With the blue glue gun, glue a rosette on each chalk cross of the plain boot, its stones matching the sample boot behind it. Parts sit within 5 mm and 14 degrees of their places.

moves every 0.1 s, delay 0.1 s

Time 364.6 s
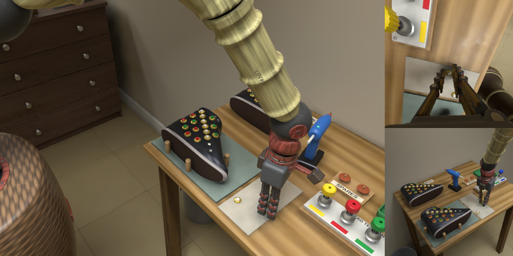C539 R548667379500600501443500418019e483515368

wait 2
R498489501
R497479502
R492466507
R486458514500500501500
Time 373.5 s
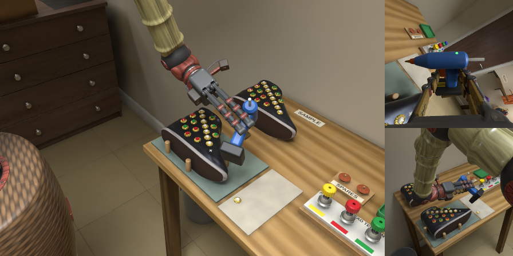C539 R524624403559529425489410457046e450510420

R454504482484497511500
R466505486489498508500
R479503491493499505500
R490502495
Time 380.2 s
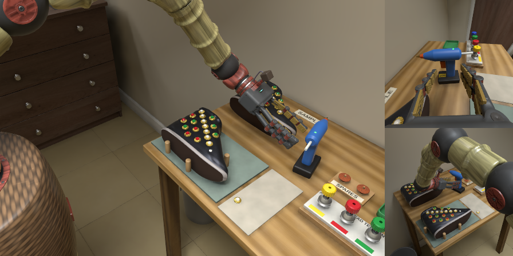C539 R569645426568550446438500422066e467529418

R472504470513501518500
R469508462515501521463
R466508460517500523500
R464508459518500524500
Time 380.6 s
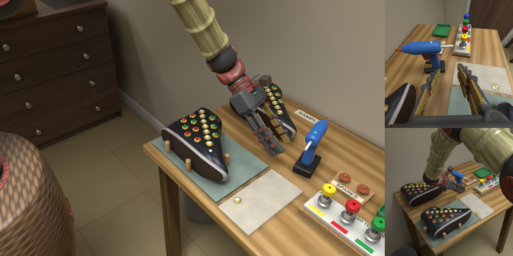C539 R556648414552575458438499422041e466511404

R465507459518500523500
R468507462517500521500
R471508465515500520500
R474512468514500519500
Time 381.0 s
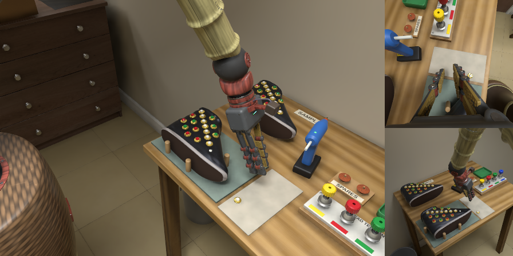C539 R541652398525595481438500421024e468500385

R476519471513500517500
R481521478511500514500
R488518486507500509500
R494511493503500504500
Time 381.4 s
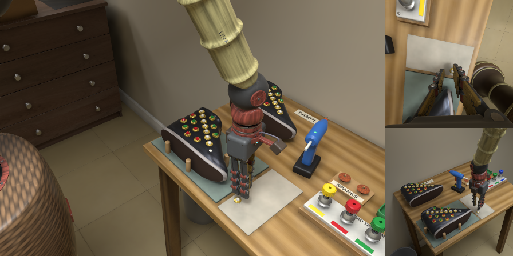C539 R532660387502600498438500421024e475503374

R496506498
R498502500
R499499500500500500500
hold
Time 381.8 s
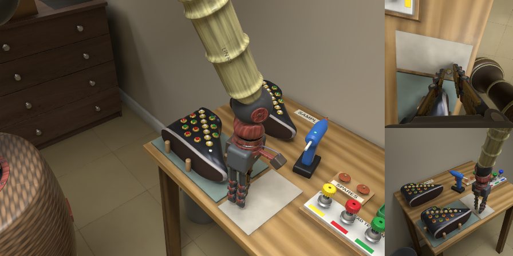C539 R530663386500600500438500421024e476505374

hold
hold
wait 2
R499498501
hold
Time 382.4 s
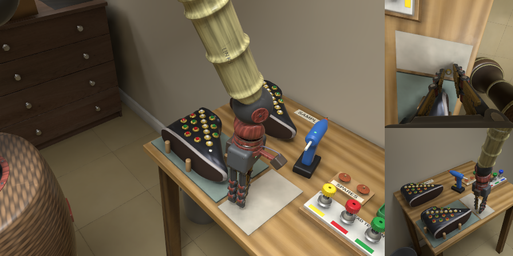C539 R531663386500600500438500421024e476505374

hold
hold
R498502500
R498506500
R498507500
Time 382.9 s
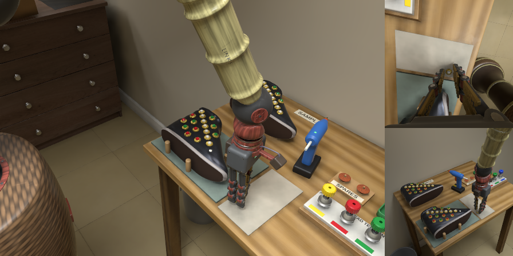C539 R530665386500600500438500421024e477506374

R499505500501500500491
R498503500
R498501500500500500500
hold
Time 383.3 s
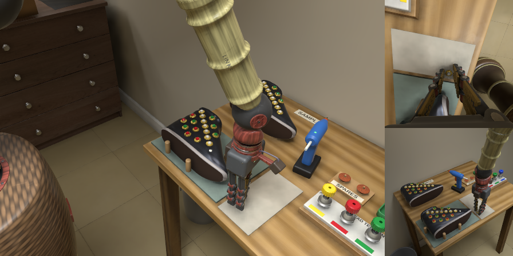C539 R530667386500600500438500421022e478507374

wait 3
R499498500500500500495
hold
hold
R499490500
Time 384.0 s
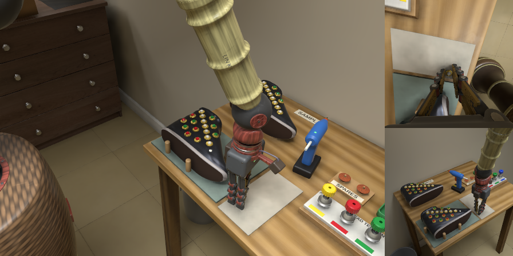C539 R530667387500600500438500421019e478507374

R499480500
R498467502
R495457505501500501500
R491450513502500503500
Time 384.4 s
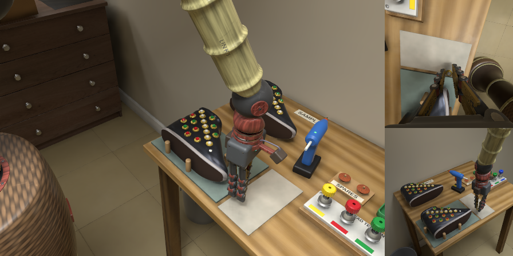C539 R530654388500600501438500421019e471498373

R486450522503500504500
R479460533503500505500
R473475541503500505500
R474492541503500505500
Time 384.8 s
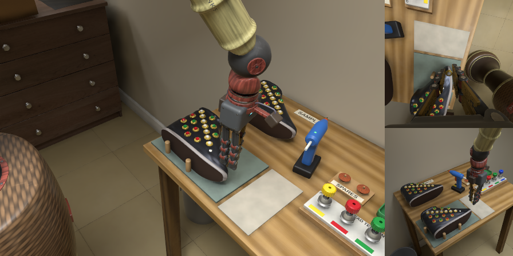C539 R521638401494600505438500421019e461488377

R477504536503500504500
R484511524503500503500
R491512512
R496509504
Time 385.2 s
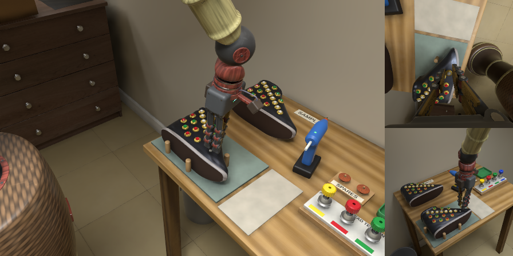C539 R515641412490599507438500421019e461490383

R498504500
hold
hold
hold
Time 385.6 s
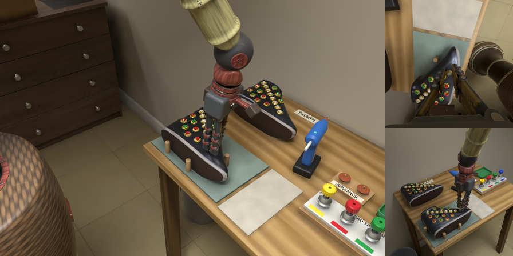C539 R514643412490599508438500421019e461491383

R498503501
R497507502
R497508501
R499505500500500500510
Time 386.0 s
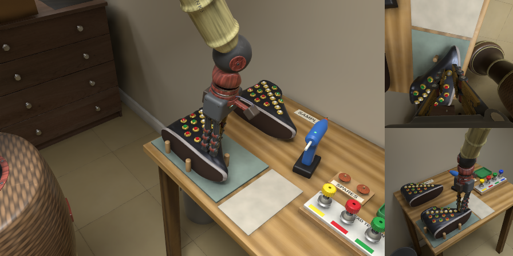C539 R514646413490599508438500421019e462492384

R499503499501500500504
hold
hold
hold
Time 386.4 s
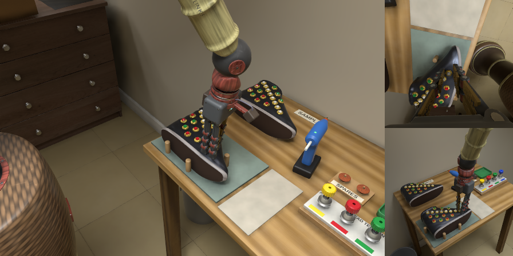C539 R514647413490599509438500421027e463493384

hold
R499499500
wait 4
R499499499
hold
hold
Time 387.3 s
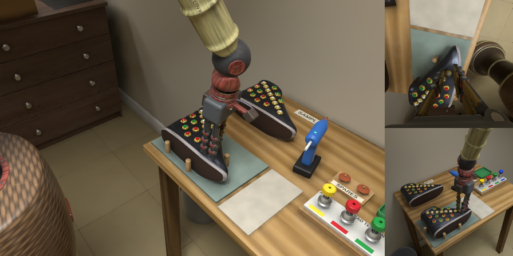C539 R514647413490599509438500421023e463493384

R500490498
R501480498
R501468503499500499500
R499461510498500498540
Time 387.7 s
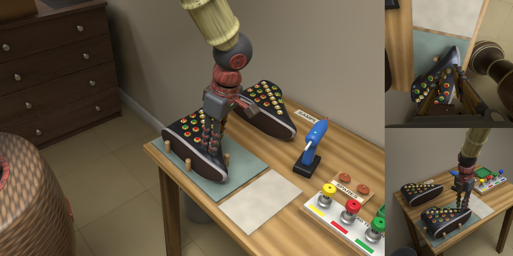C539 R514640413490599508438500421023e459489383

R496456522497500496540
R493455532496500495540
R493459533496500496540
R494464529497500496540
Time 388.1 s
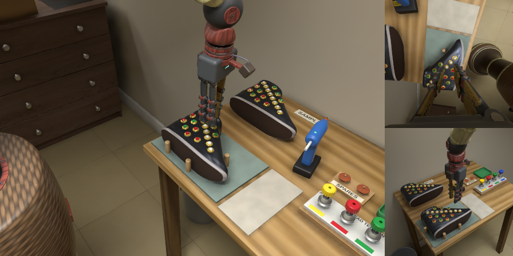C539 R512621425497600503438500421035e447480386

R495474520498500497540
R497482512499500498540
R499492504500500500540
R500496501500500500540
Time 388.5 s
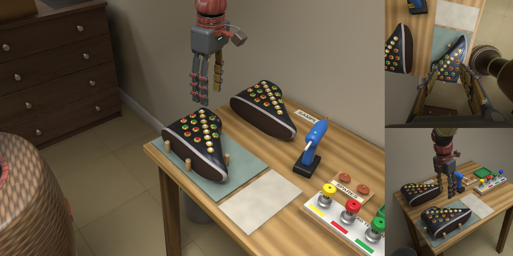C539 R511613432500600500438500421070e442477388

R500499499500500500540
R499499499500500500540
R499499498501500500540
R499498498501500500535
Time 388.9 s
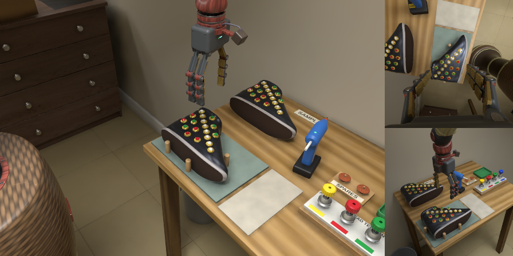C539 R511614432500600500438500421106e442477388

hold
hold
hold
hold
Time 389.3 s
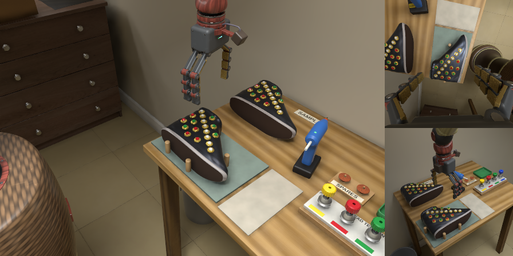C539 R511613432500600500438500422132e442477388

hold
hold
R500498498
hold
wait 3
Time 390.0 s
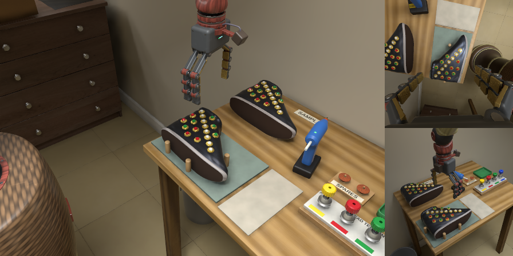C539 R511613432500600500438501421132e442477388

hold
hold
hold
hold
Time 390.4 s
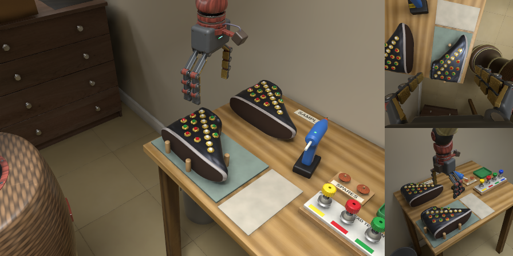C539 R511613432500600500438500421132e442477388

hold
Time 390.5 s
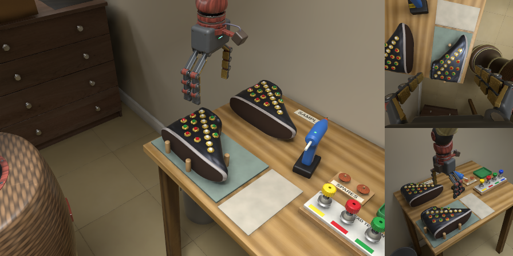C539 R511613432500600500438500421132e442477388

hold
hold
hold
hold
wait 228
done
